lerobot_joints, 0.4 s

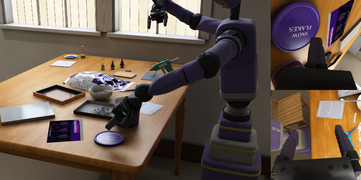R joints 97 39 -57 74 -50 92 -37, 407 -68 325, -15 81 -57, 97 3 -22, 68. L joints 78 82 -97 71 -82 22 88, 420 489 54, 66 13 -74, 72 15 67, 0. Torso joints 276. Camera -1 1486 580, 29 -89 -34, -95 -32 1
{"right_j1.pos": 97.4, "right_j2.pos": 38.7, "right_j3.pos": -57.2, "right_j4.pos": 74.1, "right_j5.pos": -50.4, "right_j6.pos": 91.7, "right_j7.pos": -37.3, "right_grip.pos": 100, "left_j1.pos": 78.0, "left_j2.pos": 81.7, "left_j3.pos": -97.1, "left_j4.pos": 70.6, "left_j5.pos": -81.8, "left_j6.pos": 21.6, "left_j7.pos": 88.1, "left_grip.pos": 0, "t1.pos": 275.6}

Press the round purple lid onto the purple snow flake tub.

{"right_j1.pos": 97.2, "right_j2.pos": 38.8, "right_j3.pos": -57.3, "right_j4.pos": 74.2, "right_j5.pos": -50.4, "right_j6.pos": 91.6, "right_j7.pos": -37.4, "right_grip.pos": 100, "left_j1.pos": 75.0, "left_j2.pos": 77.1, "left_j3.pos": -101.9, "left_j4.pos": 64.7, "left_j5.pos": -69.6, "left_j6.pos": 15.1, "left_j7.pos": 78.6, "left_grip.pos": 0, "t1.pos": 276.7}
